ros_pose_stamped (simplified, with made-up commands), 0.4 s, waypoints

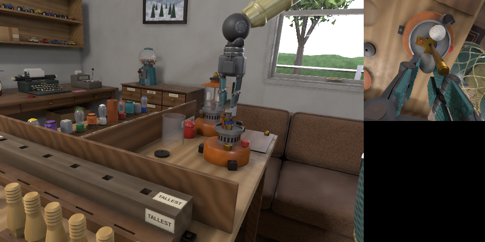R 588 4 216, -1 1 -100, -96 -30 1, 24. Camera 170 702 358, 64 -72 -27, -73 -68 5
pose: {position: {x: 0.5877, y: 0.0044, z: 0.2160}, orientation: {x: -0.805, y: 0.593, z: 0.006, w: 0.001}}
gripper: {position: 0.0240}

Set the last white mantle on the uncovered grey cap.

pose: {position: {x: 0.5872, y: 0.0059, z: 0.2028}, orientation: {x: -0.805, y: 0.593, z: 0.008, w: 0.002}}
gripper: {position: 0.0222}
